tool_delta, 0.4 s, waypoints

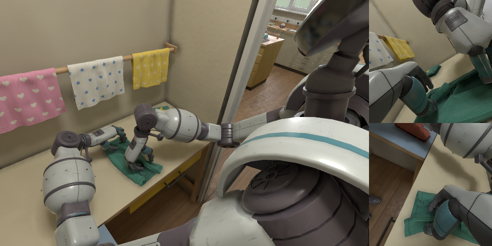R -102 686 553, 34 91 24, -75 41 -52, 38, tips 21 29 153, 30 87 155, 6 87 154. L -250 677 654, 29 87 41, -50 50 -71, 33, tips 21 -31 153, 30 -85 154, 6 -84 154. Base. Camera 1526, 7 61 79, 99 -12 0

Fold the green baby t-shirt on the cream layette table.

R501500491496501501498t500501500i500500500m501499500 L500499497498500500499t500500500i500501500m500500500
